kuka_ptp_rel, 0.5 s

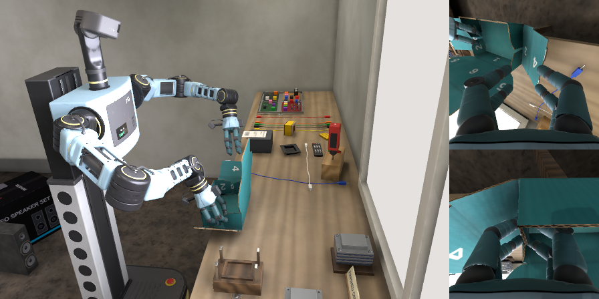R joints 73 38 -104 116 39 -73 1, 453 -99 35, 44 0 -90, 2 100 1, 0, tips 18 -2 129, 19 11 129, -19 6 126, -19 -7 126. L joints 50 70 -55 113 96 -66 -51, 458 206 151, 15 -51 -85, -3 86 -51, 38, tips 19 27 131, 19 -27 131, -19 -27 131, -19 27 131. Torso joints 650. Base. Camera 686 -1113 776, -18 89 -42, 98 17 -6

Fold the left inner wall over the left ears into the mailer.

R: PTP_REL {A1 -0.03, A2 -0.01, A3 -0.01, A4 -0.10, A5 0.00, A6 0.08, A7 -0.04}
L: PTP_REL {A1 -23.55, A2 2.88, A3 1.32, A4 -11.66, A5 41.49, A6 22.42, A7 -41.33}
